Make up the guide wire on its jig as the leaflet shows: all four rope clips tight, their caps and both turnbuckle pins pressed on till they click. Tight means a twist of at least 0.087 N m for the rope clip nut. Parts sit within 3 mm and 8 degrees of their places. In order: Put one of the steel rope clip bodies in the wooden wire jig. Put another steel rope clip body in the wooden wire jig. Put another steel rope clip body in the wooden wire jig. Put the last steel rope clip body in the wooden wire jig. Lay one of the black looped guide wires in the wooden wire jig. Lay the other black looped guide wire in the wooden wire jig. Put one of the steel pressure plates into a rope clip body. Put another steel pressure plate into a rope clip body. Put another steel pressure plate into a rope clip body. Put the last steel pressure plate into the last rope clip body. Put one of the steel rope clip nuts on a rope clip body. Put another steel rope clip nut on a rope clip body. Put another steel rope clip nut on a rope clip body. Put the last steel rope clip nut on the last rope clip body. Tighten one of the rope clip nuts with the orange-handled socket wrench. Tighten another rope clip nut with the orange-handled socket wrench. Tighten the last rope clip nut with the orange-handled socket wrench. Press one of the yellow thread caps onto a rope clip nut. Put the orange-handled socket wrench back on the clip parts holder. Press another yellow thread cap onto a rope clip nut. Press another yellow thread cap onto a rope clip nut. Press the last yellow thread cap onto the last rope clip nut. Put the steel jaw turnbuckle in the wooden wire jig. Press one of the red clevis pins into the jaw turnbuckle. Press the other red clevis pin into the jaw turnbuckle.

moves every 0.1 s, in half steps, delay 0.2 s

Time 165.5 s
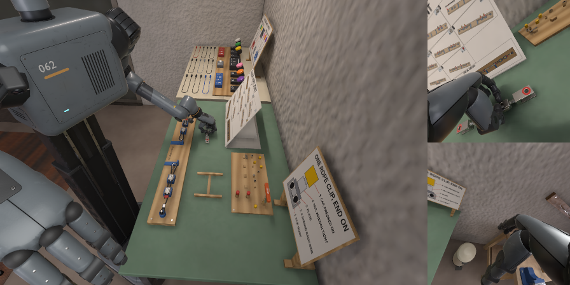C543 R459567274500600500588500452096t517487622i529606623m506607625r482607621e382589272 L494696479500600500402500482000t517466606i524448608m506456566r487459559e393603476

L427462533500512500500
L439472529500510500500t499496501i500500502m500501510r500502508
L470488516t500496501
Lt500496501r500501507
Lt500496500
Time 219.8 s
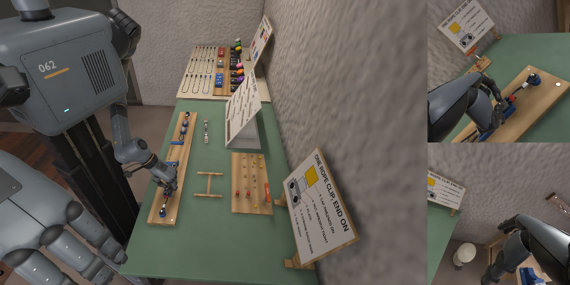C543 R458566274500600500588500452096t517487622i529606623m506607625r482607621e382589272 L455686376501600499403501523000t517466607i525446609m506456569r487459561e394613460

Lt500499500i500501500
Lt500501500i500499500
Lt500502500i500498500
Lt500503500i500497500
Lt500505500i501494500m500500501r500500501
Lt500503500i501494500m500500503r500501503
Lt500501500m500500505r500501504
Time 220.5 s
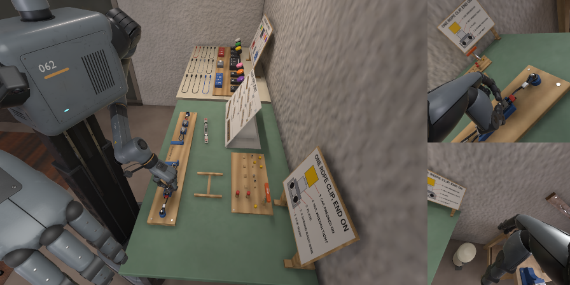C543 R458566274500600500588500452096t517487622i529606623m506607625r482607621e382589272 L455686376501600500403501523002t517468607i525443609m506456569r487459561e394613460

Lt500499500r500500504
Lm500500503r500500503
hold
hold
L505482503i500499500
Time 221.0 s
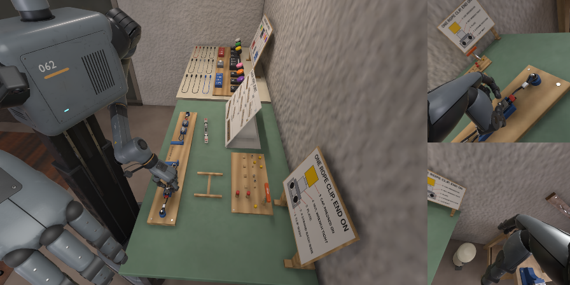C543 R458566274500600500588500452096t517487622i529606623m506607625r482607621e382589272 L455686376501600500403501523006t517470607i525438609m506456574r487460566e394613460

L515466506
L544472513
L575484522
L593494527500502500500
L602498528e558520510
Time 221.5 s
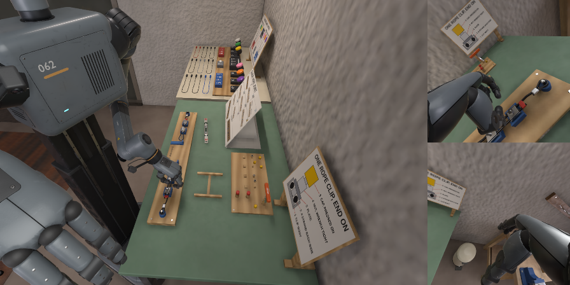C543 R458566274500600500588500452096t517487622i529606623m506607625r482607621e382589272 L462681378501600499403501523007t517470607i525437609m506456574r487460566e394613460

L604502529500502500500
L602502531
L601502530500502500500
L601502530
L601500530
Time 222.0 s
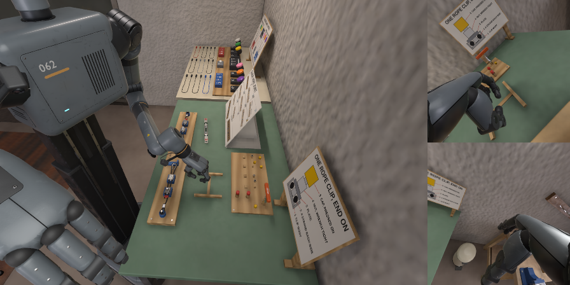C543 R458566274500600500588500452096t517487622i529606623m506607625r482607621e382589272 L491682386500600499403500525007t517470607i525437609m506456574r487460566e413619462

L602502531500502500500e575504507
L604502529e578500507
L602502531e575498503
L601502530
L601500530501502498500
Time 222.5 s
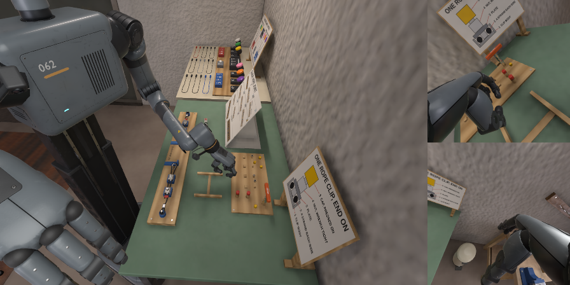C543 R458566274500600500588500452096t517487622i529606623m506607625r482607621e382589272 L516682393500600499404500526007t517470607i525437609m506456574r487460566e429620463

L595500528
L587504525
L575504522
L560504519498502499500
L542508514
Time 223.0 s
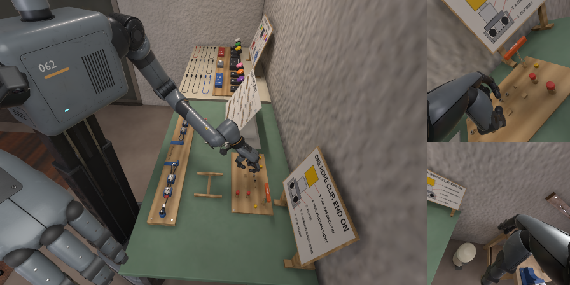C543 R459566274500600500588500452096t517487622i529606623m506607625r482607621e382589272 L544683400500600500404500527007t517470607i525437609m506456574r487460566e450617461

L526510508
L512506503
L503502502
hold
hold
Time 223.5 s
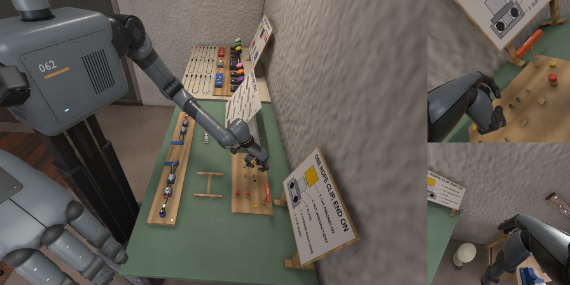C543 R458566274500600500588500452096t517487622i529606623m506607625r482607621e382589272 L551685403501600499404501528007t517470607i525437609m506456574r487460566e455616459

hold
L499508494
L497518491
L496520488
L497520491
L498522496
L498522499
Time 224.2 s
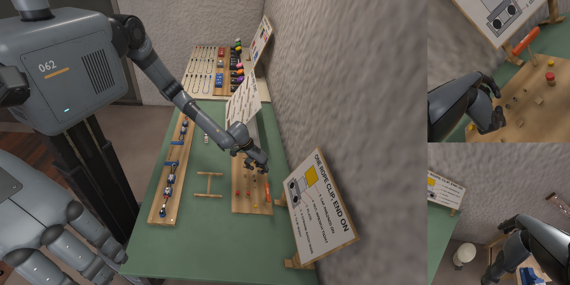C543 R458566274500600500588500452096t517487622i529606623m506607625r482607621e382589272 L550688401501600499404501528007t517470607i525437609m506456574r487460566e455617457

L500520500
L500518500
L500514500
L500510500
hold
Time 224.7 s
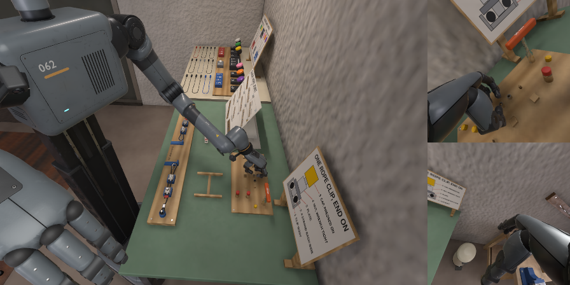C543 R458566274500600500588500452096t517487622i529606623m506607625r482607621e382589272 L550694400501600499404501528007t517470607i525437609m506456574r487460566e455618454

hold
hold
Lt500495500i499505500
hold
Li499505500
Lt500498500i499505499
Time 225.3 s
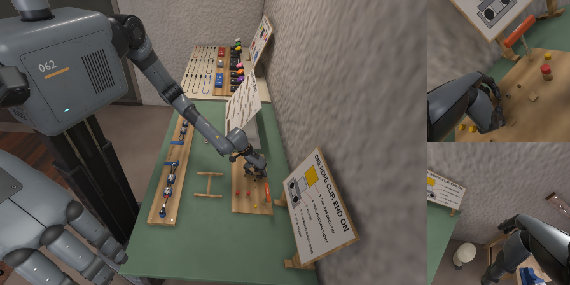C543 R458566274500600500588500452096t517487622i529606623m506607625r482607621e382589272 L550695400501600499404501528003t517467607i525439609m506456574r487460566e455618454

Lt500498501i499505500
Lt500501500i500503500
Lt501500499i500502499
Lt501499498i500502498m500500497r500500497
L500502500t501496498i500503498
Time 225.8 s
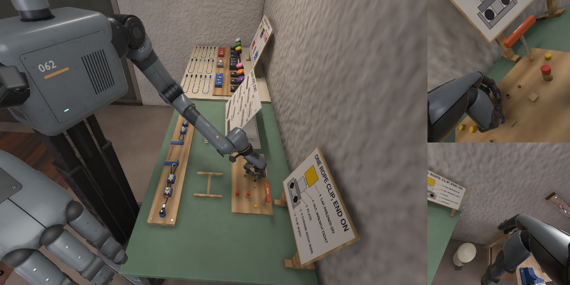C543 R458566274500600500588500452096t517487622i529606623m506607625r482607621e382589272 L550695400501600499404501528000t517466608i525445609m506456574r487460566e455618454

Lt500496499m500500497r500500497
Lm500500497r500500497
Lm500500497
Lt501497499r500499498
L500494500
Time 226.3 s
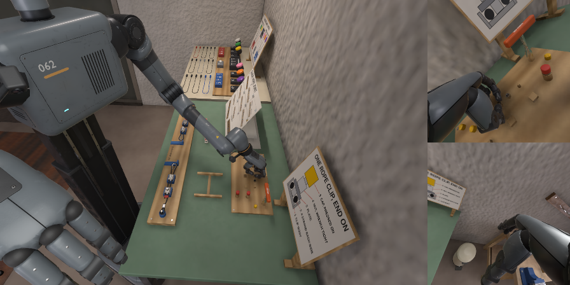C543 R458566274500600500588500452096t517487622i529606623m506607625r482607621e382589272 L550695400501600499404501528000t517465607i525445609m506456570r487460562e455618454

L497482501
L484472499
L459472496
L431478495e450504534
L409482492
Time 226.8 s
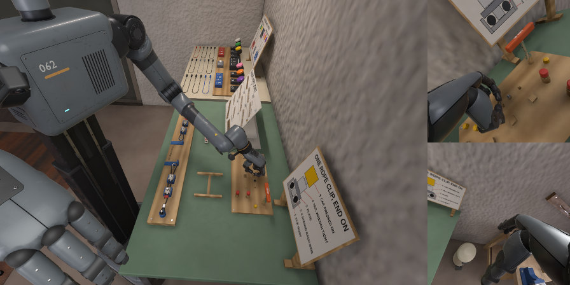C543 R459567274500600500588500452096t517487622i529606623m506607625r482607621e382589272 L547691400501600499404501528000t517465607i525445609m506456569r487459561e453618456

L397486491
L390488491
L389490490
L389490490
L387488489e417488516
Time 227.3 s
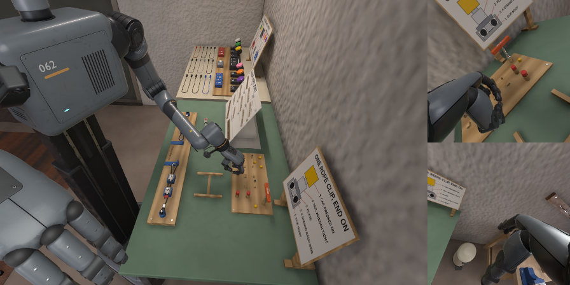C543 R458566274500600500588500452096t517487622i529606623m506607625r482607621e382589272 L521686398501600499404501528000t517465607i525445609m506456569r487459561e435619464

L387488489e418482514
L387490489e416478511
L387490489e415474508
L389490490e417470504
L391490489e423464503
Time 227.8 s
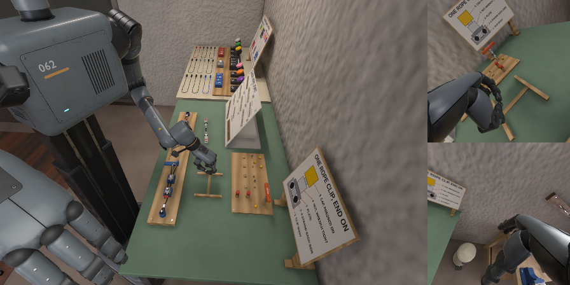C543 R458566274500600500588500452096t517487622i529606623m506607625r482607621e382589272 L488682396501600499404501528000t517465607i525445609m506456569r487459561e407614468

L401492489
L413494489
L425496493
L438498495
L455504496
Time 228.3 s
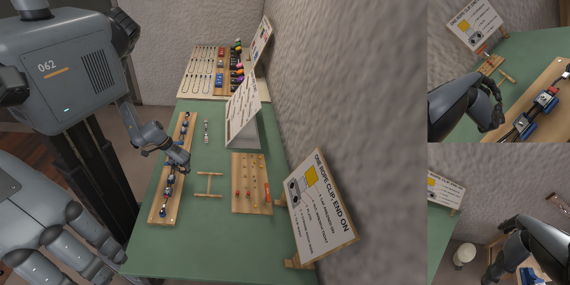C543 R458566274500600500588500452096t517487622i529606623m506607625r482607621e382589272 L463680393501600499404501528000t517465607i525445609m506456569r487459561e388605469

L470512499
L484512499
L493506500
hold
hold
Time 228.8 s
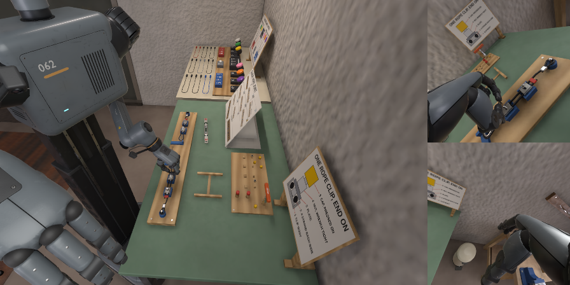C543 R458566274500600500588500452096t517487622i529606623m506607625r482607621e382589272 L456682393501600499404501528000t517465607i525445609m506456569r487459561e384602468

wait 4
L501502498
L503504499
L502506501
L500506500
L500504500
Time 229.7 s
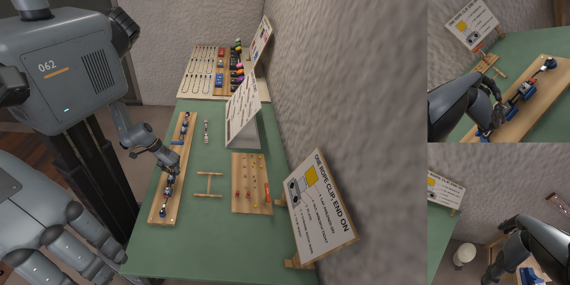C543 R458566274500600500588500452096t517487622i529606623m506607625r482607621e382589272 L456683393501600499404501528000t517465607i525445609m506456569r487459561e384602468

L500502500
L500502500
L500502500
L500502500
L500502500
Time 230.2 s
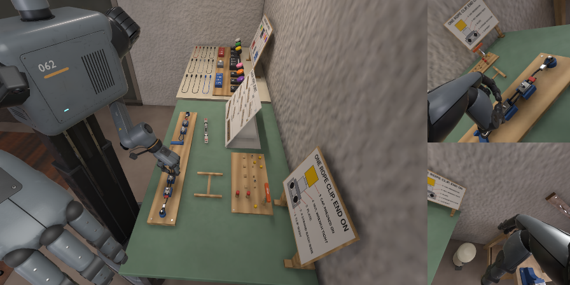C543 R458566274500600500588500452096t517487622i529606623m506607625r482607621e382589272 L456683393501600499404501528000t517465607i525445609m506456569r487459561e385602468

L500504500
L500506500
L500506500
L500508500
L500510500
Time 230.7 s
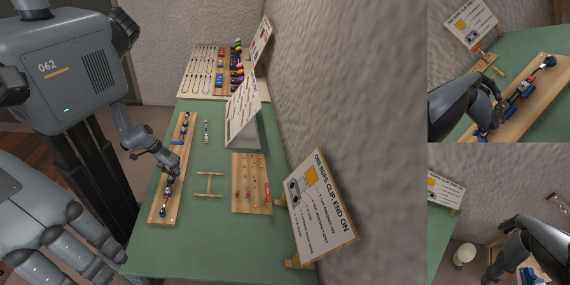C543 R458566274500600500588500452096t517487622i529606623m506607625r482607621e382589272 L456685393501600499404501528000t517465607i525445609m506456569r487459561e385602468

L500510500
hold
L500502500
hold
hold
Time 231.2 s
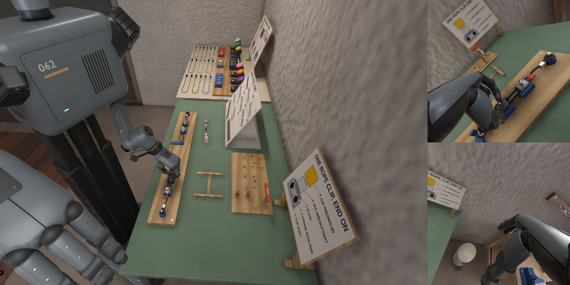C543 R458566274500600500588500452096t517487622i529606623m506607625r482607621e382589272 L456686393501600499404501528000t517465607i525445609m506456569r487459561e385603467

Lt500499500i500501500
Lt500501500i500501500
Li500499500
Lt500502500i500498500
Lt500503500i500497500
Lt500505500i501493500m500500501r500500501
Lt500502500m500500504r500501503
Lm500500505r500501504
Li500499500m500500504r500501504
Lr500500503
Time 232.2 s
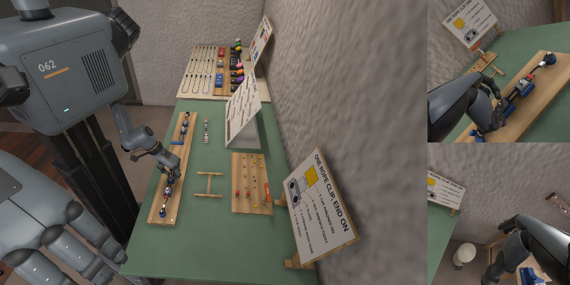C543 R458566274500600500588500452096t517487622i529606623m506607625r482607621e382589272 L456687393501600499404501528006t517470608i525438609m506456571r487460563e385603467

Lm500500501
Lm500500501
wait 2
L507482500500498500500t500501500
L521468502500496500500
L551472503500490500500e519518493
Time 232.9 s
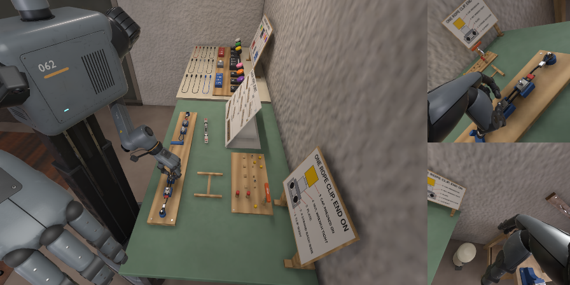C543 R458566274500600500588500452096t517487622i529606623m506607625r482607621e382589272 L456687393501600499404501528006t517469608i525438609m506456575r487460566e385603467

L584486504500484500500e536538479
L604496503500478500500e545550463
L609502504500474500500e565552469
L610504505502474501500e579550476
L611502507502474501500e581546470
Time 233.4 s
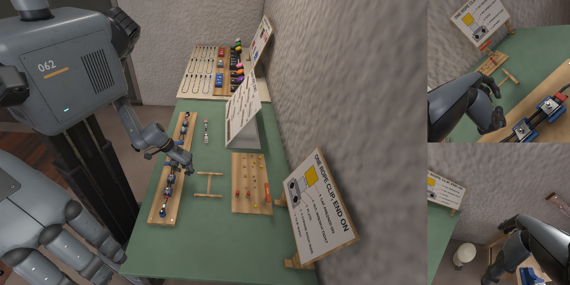C543 R458566274500600500588500452096t517487622i529606623m506607625r482607621e382589272 L475682393501600499401501514007t517470608i525438609m506456575r487460566e395613462

L609502506500474500500e589540476
L609502504501474498500e590532471
L612502506501474498500e586528462
L610504505500474500500e590520464
L610504505501474498500e596512466
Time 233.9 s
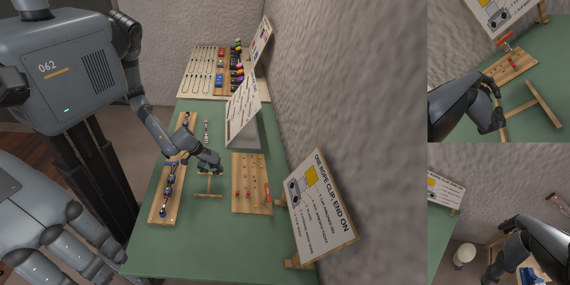C543 R458566274500600500588500452096t517487622i529606623m506607625r482607621e382589272 L505683395500600500401500489007t517470608i525438609m506456575r487460566e419623453

L612502506501474498500e591506458
L606502507500474500500e583502452
L598504506500476500500
L582506504501480498500
L565506503501486498500
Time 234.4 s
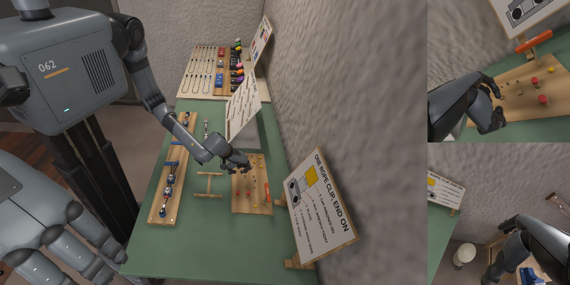C543 R458566274500600500588500452096t517487622i529606623m506607625r482607621e382589272 L535684396500600500406500466007t517470608i525438609m506456575r487460566e443624441

L548508501499490497500
L530510501499494497500
L515506503500496500500
hold
L500500500
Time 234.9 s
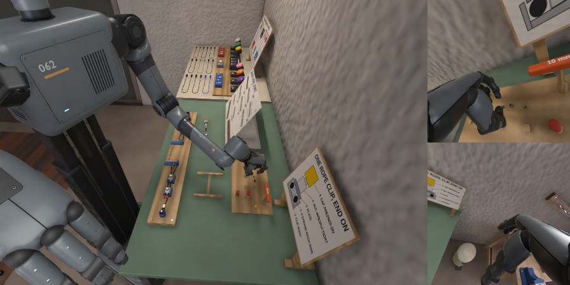C543 R459566274500600500588500452096t517487622i529606623m506607625r482607621e382589272 L549687396500600500410500456007t517470608i525438609m506456575r487460566e452622435

hold
hold
hold
L501508496
L501516491
L502520489e512496496
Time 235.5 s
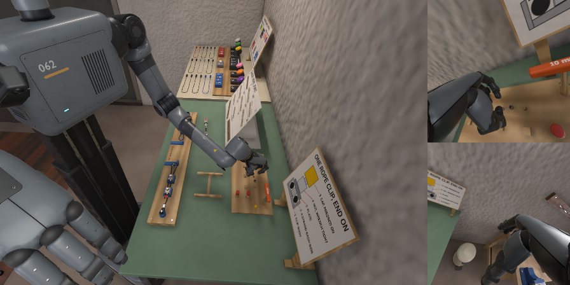C543 R458566274500600500588500452096t517487622i529606623m506607625r482607621e382589272 L549687396500600500411500455007t517470608i525438609m506456575r487460566e453622435

L503522492500502500500e515496503
L502522497e514496505
L501522498e511496502
L500520500e507496500
L499518502
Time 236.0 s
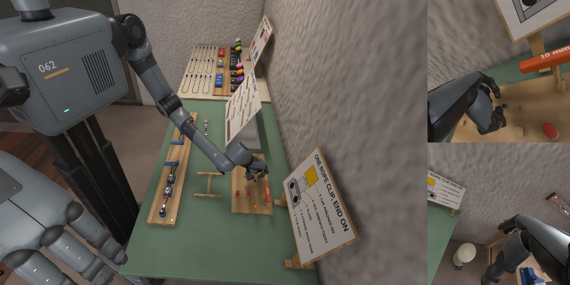C543 R458567274500600500588500452096t517487622i529606623m506607625r482607621e382589272 L550693394500600500410500456007t517470608i525438609m506456575r487460566e456621434

L500514500
L500510500
hold
hold
L500500500
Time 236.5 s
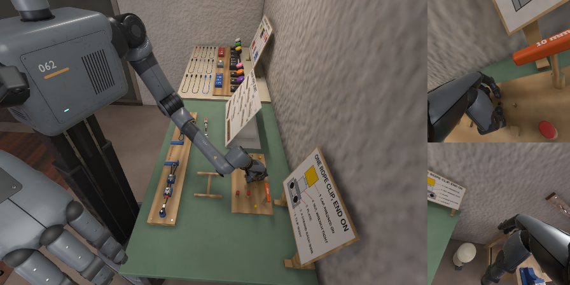C543 R458566274500600500588500452096t517487622i529606623m506607625r482607621e382589272 L550697394500600500410500456007t517470608i525438609m506456575r487460566e457620433

hold
Lt500497500i500503500
Lt500495500i499505500
hold
Lt500497500i499505500
Lt500497500i499505500
Li499505500
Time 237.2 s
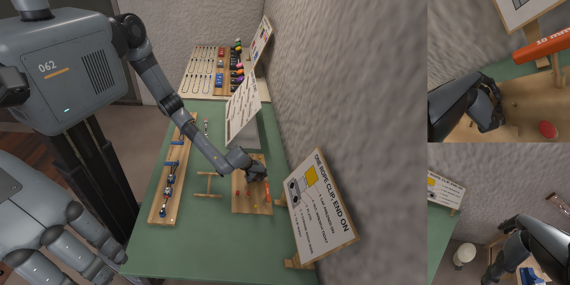C543 R458566274500600500588500452096t517487622i529606623m506607625r482607621e382589272 L550697395500600500410500456000t517466608i525442609m506456575r487460566e457620433

Lt501500499i500501499
Lt501499498i500502497m500500497r500500498
Lt501496498i500504497r500500497
Lm500500497
Lt500497499i500504499m500500497r500500497
